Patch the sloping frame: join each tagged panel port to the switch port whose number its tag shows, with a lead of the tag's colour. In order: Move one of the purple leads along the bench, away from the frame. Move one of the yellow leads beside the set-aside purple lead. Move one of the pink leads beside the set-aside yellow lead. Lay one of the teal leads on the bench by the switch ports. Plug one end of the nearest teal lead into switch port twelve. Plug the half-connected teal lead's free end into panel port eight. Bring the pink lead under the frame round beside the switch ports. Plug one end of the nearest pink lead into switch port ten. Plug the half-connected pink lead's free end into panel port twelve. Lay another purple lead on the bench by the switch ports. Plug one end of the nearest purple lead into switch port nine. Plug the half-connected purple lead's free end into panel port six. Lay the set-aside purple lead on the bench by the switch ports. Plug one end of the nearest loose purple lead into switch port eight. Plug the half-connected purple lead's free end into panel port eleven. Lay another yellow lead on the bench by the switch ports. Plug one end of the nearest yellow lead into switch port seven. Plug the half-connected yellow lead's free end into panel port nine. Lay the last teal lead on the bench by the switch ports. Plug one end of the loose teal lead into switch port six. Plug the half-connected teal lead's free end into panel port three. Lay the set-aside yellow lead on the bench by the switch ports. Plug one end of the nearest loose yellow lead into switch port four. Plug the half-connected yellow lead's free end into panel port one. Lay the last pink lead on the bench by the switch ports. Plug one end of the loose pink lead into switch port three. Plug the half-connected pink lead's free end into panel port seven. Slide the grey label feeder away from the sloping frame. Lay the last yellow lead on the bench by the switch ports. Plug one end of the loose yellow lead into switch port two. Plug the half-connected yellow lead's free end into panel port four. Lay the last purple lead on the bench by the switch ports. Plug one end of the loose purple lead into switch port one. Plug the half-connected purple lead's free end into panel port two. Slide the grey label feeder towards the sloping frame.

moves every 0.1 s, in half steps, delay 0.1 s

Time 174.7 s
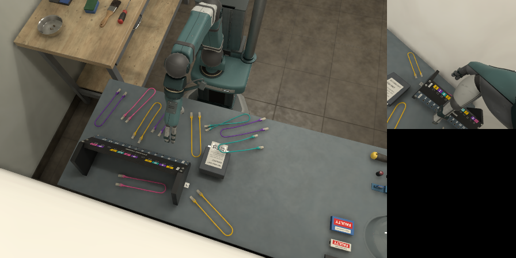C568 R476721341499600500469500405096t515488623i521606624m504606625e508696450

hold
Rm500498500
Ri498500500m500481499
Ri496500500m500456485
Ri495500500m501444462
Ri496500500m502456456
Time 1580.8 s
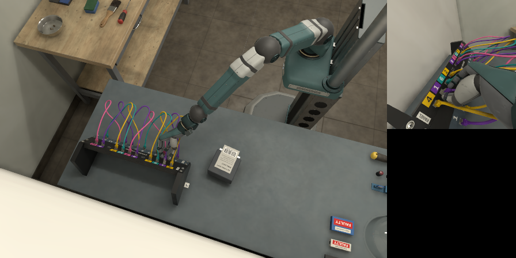C568 R458776329483558420404508526007t517531624i515563625m506543576e560705409

R503504505i500498501m500500498
Ri500497500
R503504501498500501500t499503500i501495500
Rt499503500i501495500
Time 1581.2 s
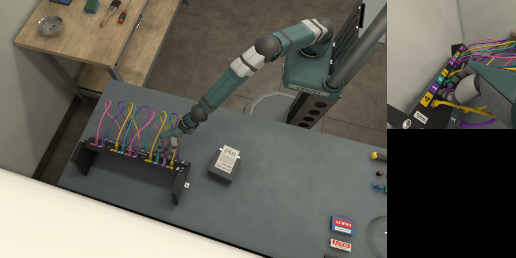C568 R458776330481557420403504525004t516534624i515562626m506543575e560704409

Ri500495500
Rt499503501i499500500
Rt500499500i500497499
Rt500504499i501493498m500500499
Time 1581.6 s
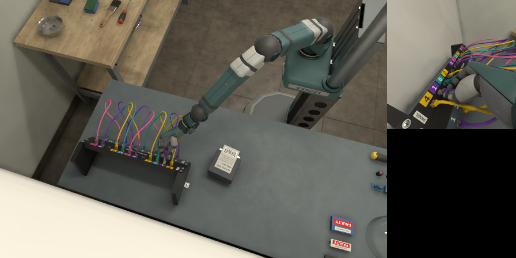C568 R458777330481557420403504525000t515536624i516559626m506543574e560704409

Rt501506497i502490497m500500497
hold
Rt500506498m500500497
Rm500500497
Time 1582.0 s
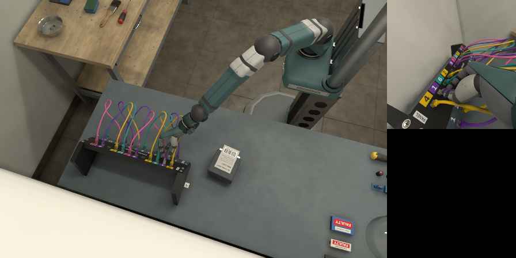C568 R458777330481557420403504525000t516537624i516557626m506543572e560704409

R502498495m500500497
R501496493m500500497
R500496491
R501496488
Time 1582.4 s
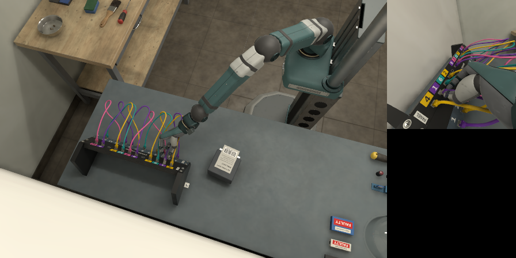C568 R458776330481557420403504525000t515537624i516557625m506544569e560704409

R501498488
R499500489500500500500
R498502490
R497504488t501508498i501490497m500501498
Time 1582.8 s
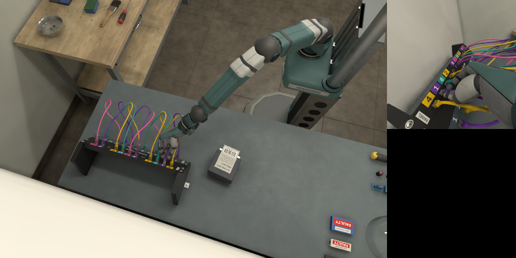C568 R458776329482557420403504525000t515537624i516557625m506544568e560705409

R499506487
R499506487500500500500t501506498i501492498
hold
hold
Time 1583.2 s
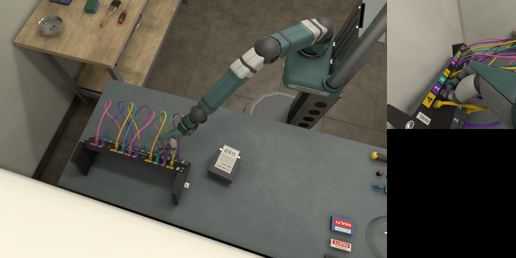C568 R457776328482557420403504525000t515536624i516556626m506545567e560706408

hold
Rt501508498i502491497
hold
R501502497m500500498
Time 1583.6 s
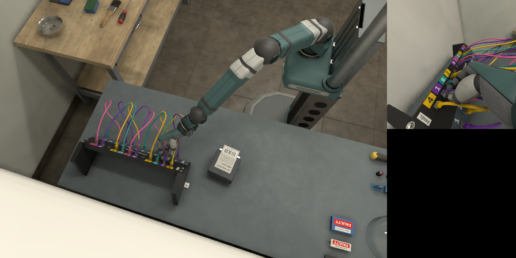C568 R457776328482557420403504525000t515536624i516556626m506545567e560707408

R501500502t500507498i501493497m500500499
hold
R502498499
Rt500509497i501491497
R502500499m500500499
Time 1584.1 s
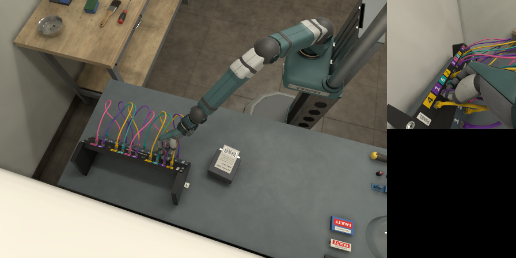C568 R457776328482557420403504525000t516536624i516555625m506545566e560706409

Rt500507498i501493498
Rt500503499i500498499m500499501
Rt500496500i500506500m500500502
Rt500491500i499511500m500499504
Rt500491500i499511500m500500504
Rt499491500i498511501m500500505
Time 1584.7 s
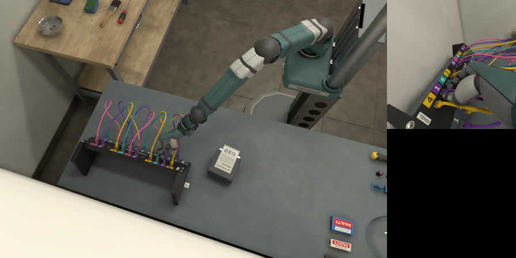C568 R458776328482557420403504525005t516532624i516560624m507544567e560706409

Rt499492500i498510501m500500505
Ri499511501m499500506
R500496500t499492501i499511501m499500506
R503486501i499511501m499501507
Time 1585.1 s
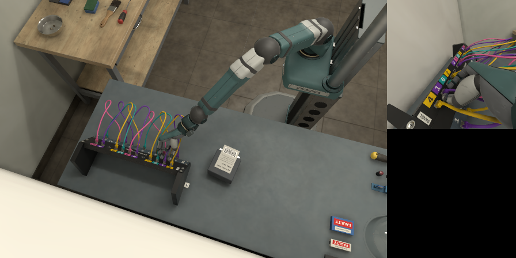C568 R458776328482557420403504525009t516529623i516563624m507544571e560706408

R505472502t499492501i498512502m500501507
R511454504t499492501i498512502
R514442507t500492501
R514452507t500498500i500501500
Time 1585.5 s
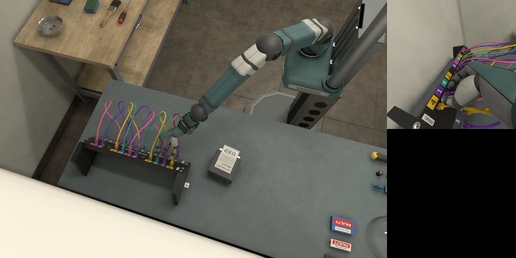C568 R459770329482557420403504525021t514523624i514573626m506544579e561702409

R512466503500500500500t501504500i501494499m500500498
R507482501i501493499m500500497
Rt501504500m500500497
Rt500502500i500497500m500499498
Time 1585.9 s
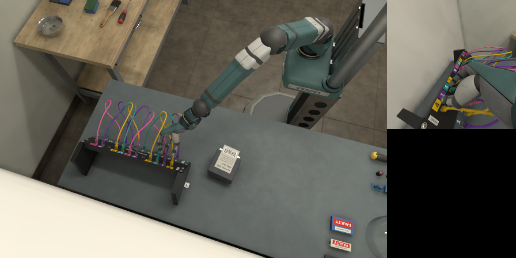C568 R461764330482557420403504525017t515525624i515569625m506544577e564696411

Rm500499498
R502500499
hold
R501496502
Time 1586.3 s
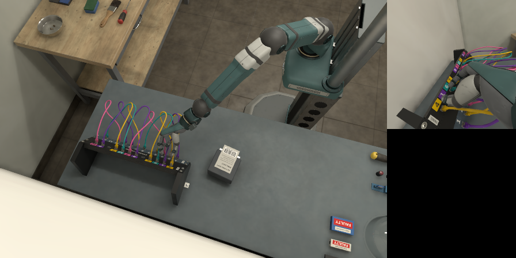C568 R461764329482557420403504524014t515526624i515567625m506544575e564696411

R505484506
R511466510
R520450515503500501500
R530444517505496502500
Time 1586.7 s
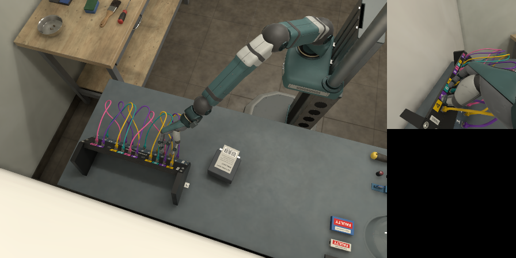C568 R462760331482557420403504524014t515526624i515567625m506543575e565693412

R546452518516490506500
R564464514528480509500
R576476511536474512500
R581484508540468514500
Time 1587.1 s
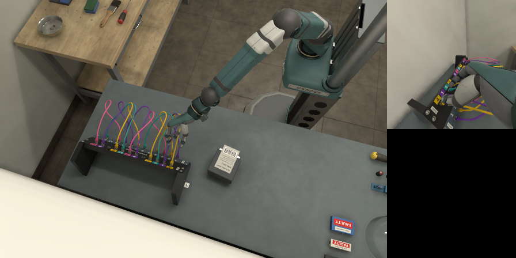C568 R473751335486567427401496515014t515526624i515567625m506543575e572681416

R582490506543466515500
R583492503542464514500
R584500496540462514500
R584510487537462513500
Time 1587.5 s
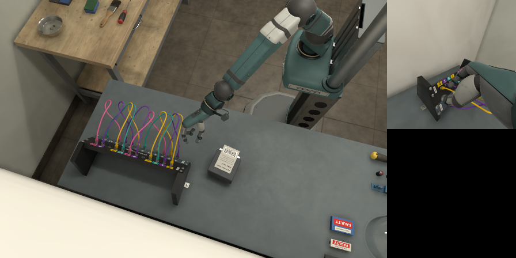C568 R490750337493584446402485488014t515526624i515567625m506543575e581671419

R581522475535460514500
R581532466534458515500
R582540459531456514500
R583544456531456514500
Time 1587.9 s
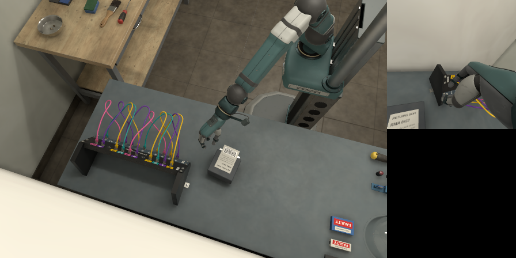C568 R507755333496594467412481456014t515526624i515567625m506543575e588667418

R583546456529456515500
R583546456527456516500
R583544456527454516500
R583544456527454516500
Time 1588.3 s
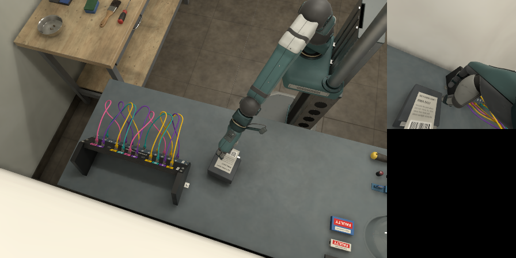C568 R523765325492599486433484427014t515526624i515567625m506543575e591668413

R582544457525454515500
R580544458523454516500
R573540463520458515500
R565534469517464512500
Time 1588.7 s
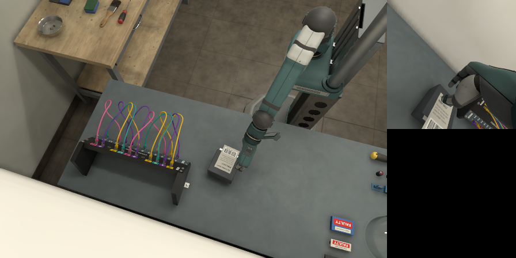C568 R539774318482598500463493407014t515526624i515567625m506543575e594671406

R549524477513472509500
R534516484508482507500
R520508491504490503500
hold
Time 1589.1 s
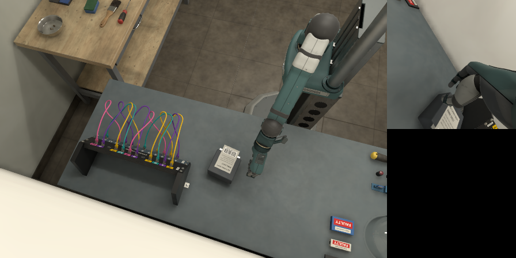C568 R548779314475597504480499402014t515526624i515567625m506543575e597673402

R502500499
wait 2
Rt500496501i500506501m500500504
Rt500485502i500518502m499504520
Rt500471501i503530501m498525542
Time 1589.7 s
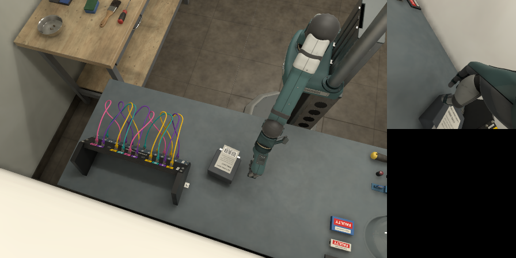C568 R548779314475597504481499402014t515526624i515567625m506543575e597673401

Rt500467498i503529498m496548544
Rt500474496i506522496m498557530
Rt500486497m500536512
Rm501520501
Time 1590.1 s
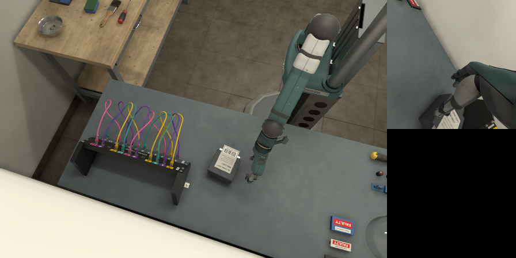C568 R548779314475597504481499402083t515494625i518598626m503584624e597673401

Rm501509499
hold
R500504500t500509502i500494500m500490500
R496514502t500516501i500491499
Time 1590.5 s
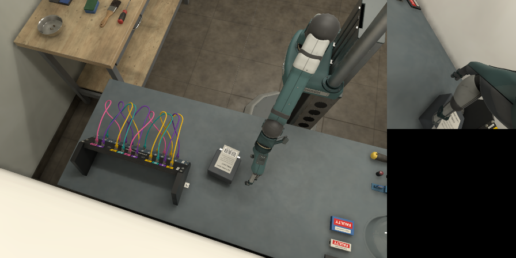C568 R548779314475597504481499402096t515488623i521601626m504604625e597673401

R495526503t500515501i500491500m500488500
R494538505500502500500t500503500i500501500m500501500
R492546506t500504500i500498500m500496500
R489556505500502500500t500501500i500500499m500499500
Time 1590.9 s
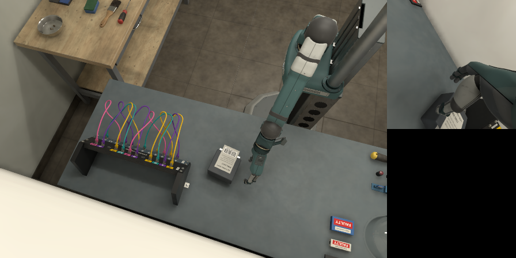C568 R547784314475597504480499402076t515502625i521593626m504593625e596676400

R489562505500502500500t500507500i500496500m500497500
R489564505500502500500t500509500i500496500m500498500
R489560505498502501500t500501500i500497500
R491552504t500501500i500498500
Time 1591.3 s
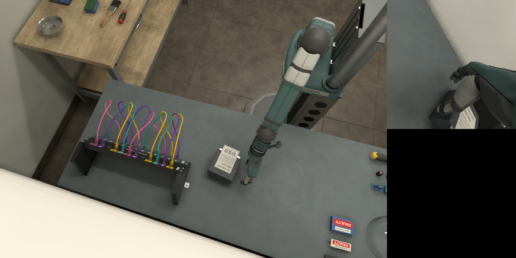C568 R545796315475597505479499402070t515507625i521591626m504592625e592682395

R491542504500502500500t500496500m500498500
R487528506
R483518510501502502500m500499500
R477506513
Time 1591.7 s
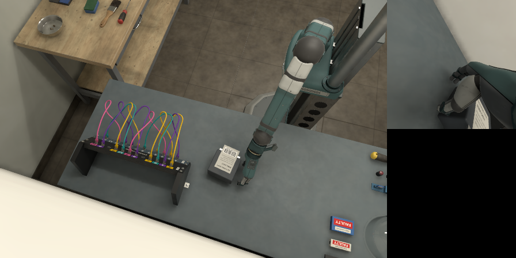C568 R543806316475597505477499403068t515506625i521589626m504589625e589688392

R475502512502500504500
R475500512502500504500
R475502512502500504500t494498500
R475506512500498504500t492497500
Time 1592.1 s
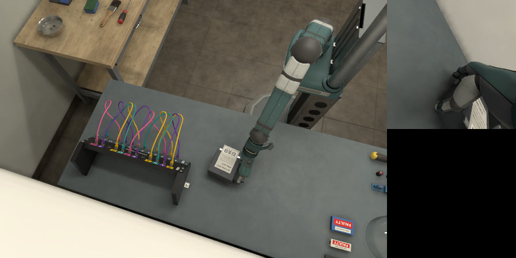C568 R539806318474596506477500403067t524507625i521589626m504589625e587689393

R469506514501498506500t487496499
R465506519500498509500t484495499
R460508519500498509500t481493499m497498500
R460508519500498509500t479492499m496497500
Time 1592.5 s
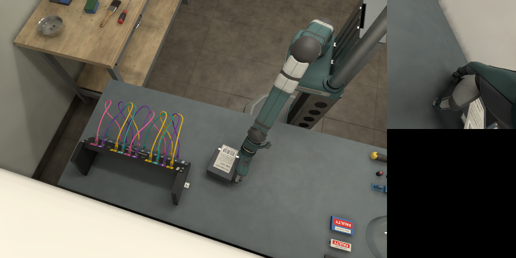C568 R536806320471595506478500402066t529509624i521589626m508591625e586689394

R467506515t477491499m495497500
R475506512t475491499
Rt474492498m494497500
R485504505t477492498m494497501
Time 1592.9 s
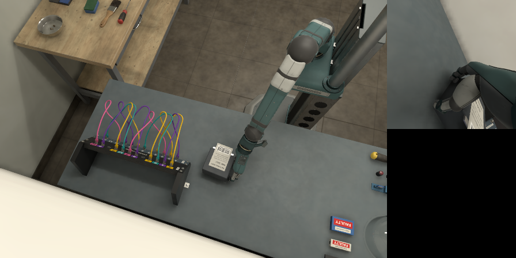C568 R532806321468594506479499402068t526507624i521589626m508590625e584689395

R488502503t475493497
R488500503t477495496m495499501
Rt483496498i500501500
R495498503503498501500t486497498
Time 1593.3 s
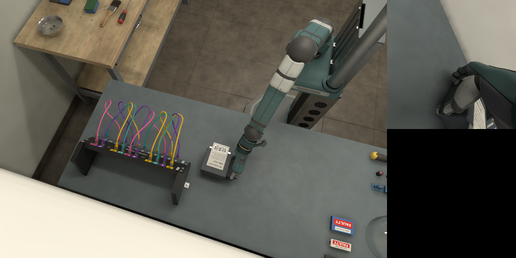C568 R531807322467594505478498402071t514501624i521589626m503586625e584690395

R509494496503496501500t494500500m500503501
R524486491501492502500t502496500i500507500m501511501
R537480489501492502500t507496501i500509500m503512500
R544470490502492499500
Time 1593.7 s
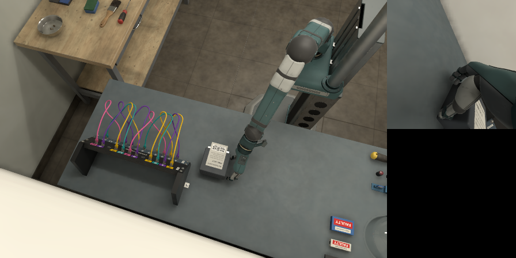C568 R532806321466594505481498402076t507499624i521591626m502589626e585688395

R545446492502492499500t504498500
R545428497500492500500
R547418500498494501500
R552418507498494501500t501492499i500507499m500508500
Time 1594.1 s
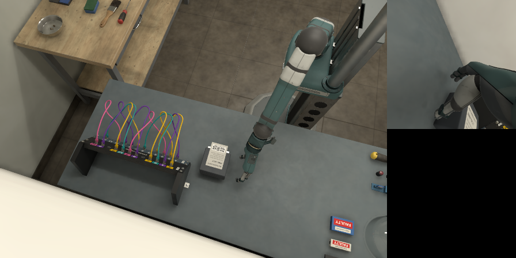C568 R540798320466594504486499401088t515495625i521599626m504598625e591680398

R560420518498492501500
R571426529496490502500
R580434538493490503500
R580440539493490503500
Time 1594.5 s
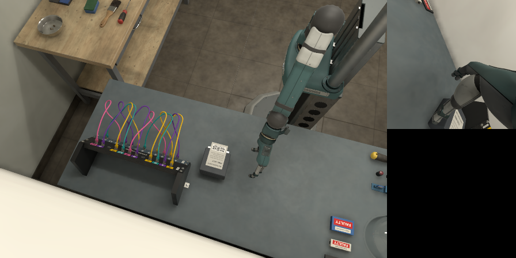C568 R552781322465594500491497400096t515488623i521605624m504605626e601667407

R575446538493490503500
R564454532495492503500
R547466524496494502500
R529480515498496501500
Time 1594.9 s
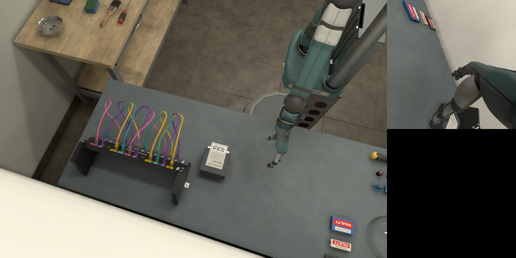C568 R568769330462592492499491400096t516488623i521606624m504606625e611658420

R513492505
R504498500
hold
hold
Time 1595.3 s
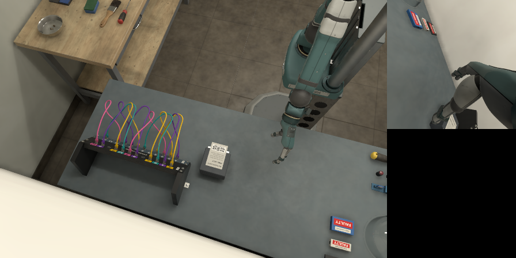C568 R573765332462592489501489401096t516488623i521606624m504606625e613656424

hold
hold
hold
hold
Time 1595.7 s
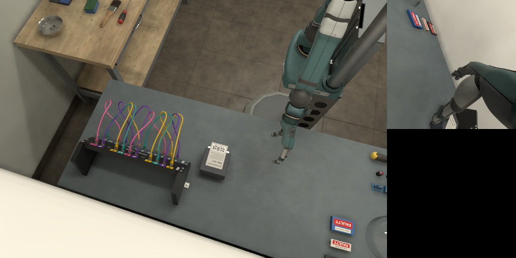C568 R573765332462592490501489401096t516488623i521606624m504606625e613656424

hold
hold
hold
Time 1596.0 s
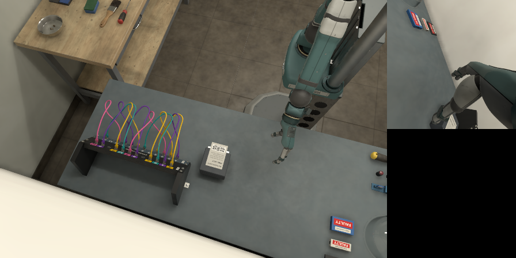C568 R573765332462592490501489401096t516488623i521606624m504606625e613656424

hold
hold
hold
hold
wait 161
done
